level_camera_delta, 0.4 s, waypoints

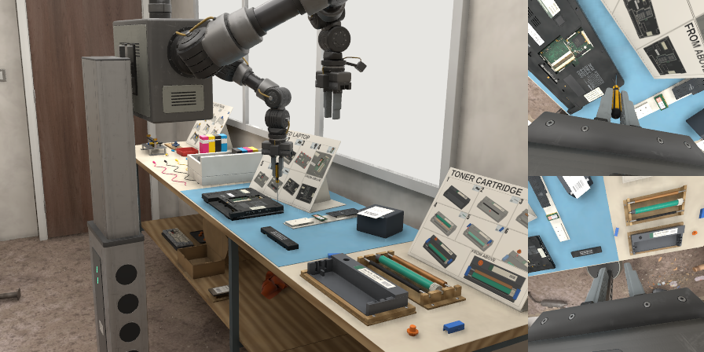R 194 215 1611, 0 100 0, 48 0 -88, 30. L 52 504 2091, 1 100 0, 95 -1 -30, 14. Base. Camera 1457, 0 24 97, 100 0 0

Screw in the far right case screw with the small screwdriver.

R501500500 L501504500500507500486 B500500500
